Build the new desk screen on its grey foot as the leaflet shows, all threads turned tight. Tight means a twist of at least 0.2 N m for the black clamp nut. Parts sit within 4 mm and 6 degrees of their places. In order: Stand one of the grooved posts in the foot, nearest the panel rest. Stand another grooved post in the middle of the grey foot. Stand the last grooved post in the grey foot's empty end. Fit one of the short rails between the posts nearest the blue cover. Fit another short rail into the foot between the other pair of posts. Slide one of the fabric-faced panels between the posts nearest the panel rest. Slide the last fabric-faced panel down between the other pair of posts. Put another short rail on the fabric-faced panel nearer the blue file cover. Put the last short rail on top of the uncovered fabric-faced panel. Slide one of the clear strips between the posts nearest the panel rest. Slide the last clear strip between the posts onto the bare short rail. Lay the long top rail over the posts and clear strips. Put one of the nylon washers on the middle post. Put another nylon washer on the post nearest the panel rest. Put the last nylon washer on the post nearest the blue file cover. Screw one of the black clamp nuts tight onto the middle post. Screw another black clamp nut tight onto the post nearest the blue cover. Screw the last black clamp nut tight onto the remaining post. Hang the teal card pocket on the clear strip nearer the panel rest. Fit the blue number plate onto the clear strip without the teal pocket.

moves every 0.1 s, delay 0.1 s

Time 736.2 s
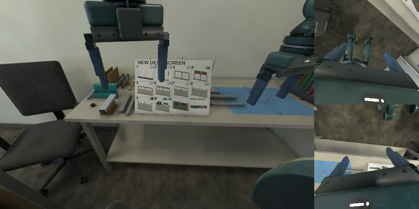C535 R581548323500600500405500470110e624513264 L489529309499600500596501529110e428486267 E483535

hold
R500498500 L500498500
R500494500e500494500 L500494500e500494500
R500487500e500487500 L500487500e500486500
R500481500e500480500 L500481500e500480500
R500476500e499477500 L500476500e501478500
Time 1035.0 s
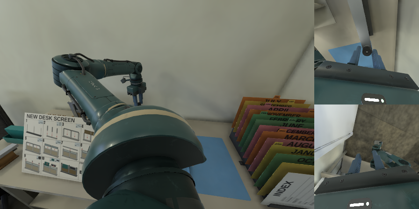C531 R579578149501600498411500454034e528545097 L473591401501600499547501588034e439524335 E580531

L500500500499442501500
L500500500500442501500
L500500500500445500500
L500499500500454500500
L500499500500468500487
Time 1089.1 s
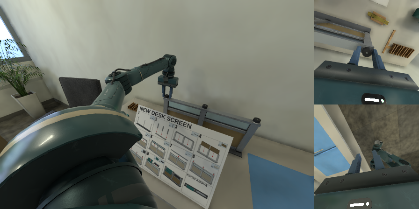C534 R605577189502600499438500421034e581545121 L517591407499600500408499540034e463547356 E555533

L500500500500444500500
L500500500500444500500
L500500500500444500500
L500500500501443500500
L500500500501443500500
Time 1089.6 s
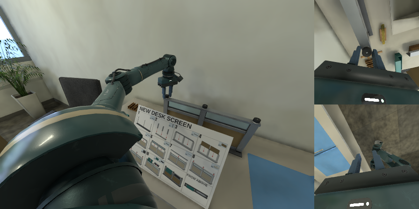C534 R605577189502600499438500421034e581545121 L517591408500600500417499445034e463547356 E555533

L500499500500443500500e499497500
L500500500500443500500
L500500500500443500500
L500501500500443500500
L500500500500443500500
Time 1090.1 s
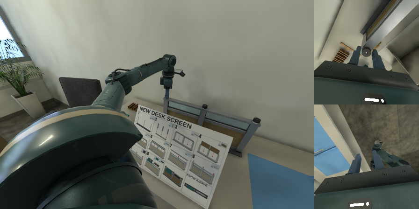C534 R605577189502600499438500421034e581545121 L517591408500600500513500401034e463547356 E555533

L500500500501443500500
L500500500500443500500
L500500500500442500500
L500500500500442500500e501498501
L500500500500444500500
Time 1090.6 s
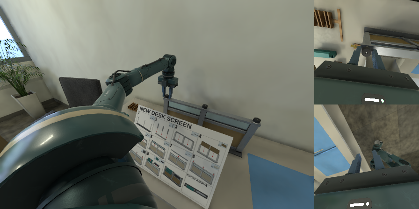C534 R605577189502600499438500421034e581544121 L517591408499600500587501450034e463548356 E555533

L499499500500443500500
L500500500500443500500
L500500500501443501500
L500500500501443501500
L500500500501443500500e500497501
